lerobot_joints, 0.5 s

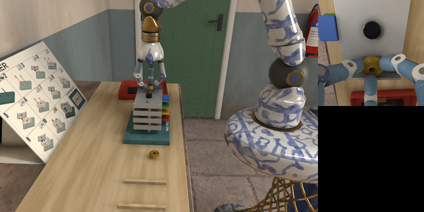R joints 2 18 -5 102 2 59 21, 496 -51 164, 1 0 -100, 87 -49 1, 20, tips 0 -18 146, 19 10 146, -13 7 144. Torso joints 527. Base. Camera 440 758 487, 3 -89 -45, -100 -4 2
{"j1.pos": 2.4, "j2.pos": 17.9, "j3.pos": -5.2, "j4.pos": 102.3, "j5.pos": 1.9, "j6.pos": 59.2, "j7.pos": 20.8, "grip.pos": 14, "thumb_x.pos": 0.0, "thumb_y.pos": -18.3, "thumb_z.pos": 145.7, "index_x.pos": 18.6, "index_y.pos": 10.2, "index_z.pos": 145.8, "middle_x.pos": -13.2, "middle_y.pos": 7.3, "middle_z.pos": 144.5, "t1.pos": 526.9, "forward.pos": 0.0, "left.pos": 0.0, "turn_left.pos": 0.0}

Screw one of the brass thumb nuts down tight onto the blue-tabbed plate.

{"j1.pos": -7.0, "j2.pos": 17.8, "j3.pos": -16.0, "j4.pos": 103.6, "j5.pos": 5.6, "j6.pos": 58.8, "j7.pos": 83.5, "grip.pos": 4, "thumb_x.pos": 0.0, "thumb_y.pos": -11.4, "thumb_z.pos": 142.8, "index_x.pos": 6.8, "index_y.pos": 3.4, "index_z.pos": 140.4, "middle_x.pos": -5.4, "middle_y.pos": 1.4, "middle_z.pos": 139.7, "t1.pos": 526.7, "forward.pos": 0.1, "left.pos": 0.0, "turn_left.pos": 0.0}
